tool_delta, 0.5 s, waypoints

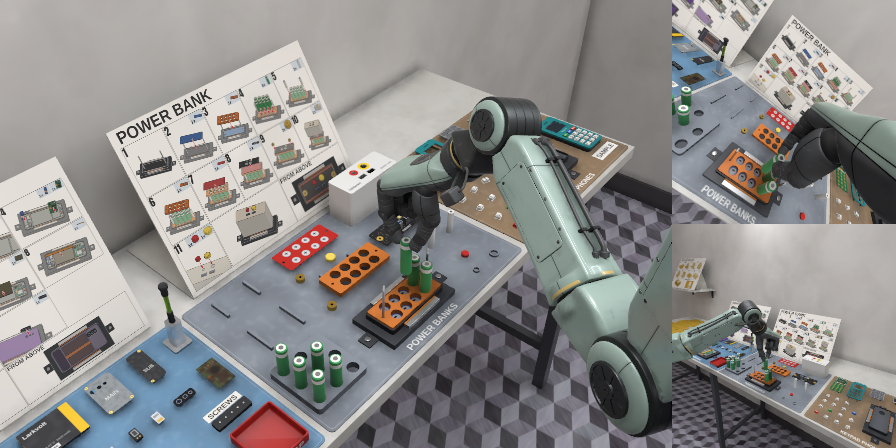R 87 705 822, -1 100 -1, -78 0 63, 4, tips 20 40 148, 21 72 150, 8 54 76, -13 52 67. Base. Camera 1665, -2 64 77, 100 3 0

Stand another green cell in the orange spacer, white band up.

R500500512500499501496t501512497i502488496m500499501r500500500
